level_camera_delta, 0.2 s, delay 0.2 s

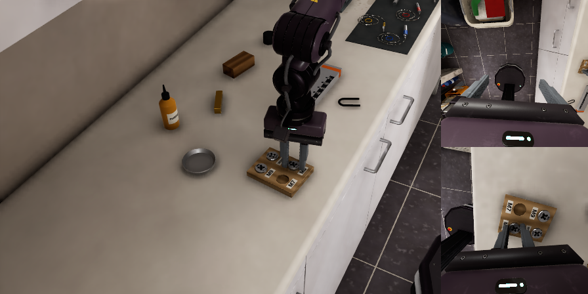R 87 705 677, -1 100 -4, -95 0 31, 24. L 406 422 359, 0 100 0, -77 0 64, 110. Camera 732, -6 69 72, 100 9 0

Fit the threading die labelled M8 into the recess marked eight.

R499501499504500499476 L500500500
